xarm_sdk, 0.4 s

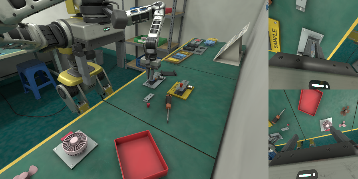R 453 -273 314, 0 0 -100, -7 -100 0, 110. L 362 169 55, 0 0 -100, -100 -6 0, 13. Base. Camera 709 -515 485, -46 68 -56, 83 55 -1
right.set_servo_cartesian([452.8, -273.2, 314.2, -179.9, 0.0, -4.0])
right.set_gripper_position(850)
left.set_servo_cartesian([362.1, 168.7, 54.8, -179.7, 0.0, -86.6])
left.set_gripper_position(101)
base.move(0.0, 0.0, 0.0)

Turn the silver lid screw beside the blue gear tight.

right.set_servo_cartesian([452.7, -273.3, 314.3, -179.9, 0.0, -4.0])
left.set_servo_cartesian([360.6, 166.3, 54.7, -179.8, 0.1, -111.4])
left.set_gripper_position(0)
base.move(-0.1, 0.0, 0.0)
